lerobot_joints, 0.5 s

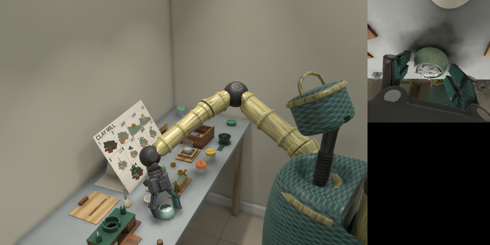R joints 114 13 67 100 143 70 -96, 554 172 27, -48 14 -87, -28 -96 0, 85. Torso joints 394. Camera -162 896 956, 58 -67 -46, -77 -64 -2
{"j1.pos": 113.8, "j2.pos": 12.6, "j3.pos": 67.4, "j4.pos": 100.4, "j5.pos": 142.9, "j6.pos": 70.2, "j7.pos": -95.6, "grip.pos": 76, "t1.pos": 394.5}

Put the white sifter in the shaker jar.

{"j1.pos": 114.5, "j2.pos": 12.9, "j3.pos": 68.2, "j4.pos": 100.3, "j5.pos": 143.4, "j6.pos": 71.1, "j7.pos": -95.3, "grip.pos": 75, "t1.pos": 394.6}
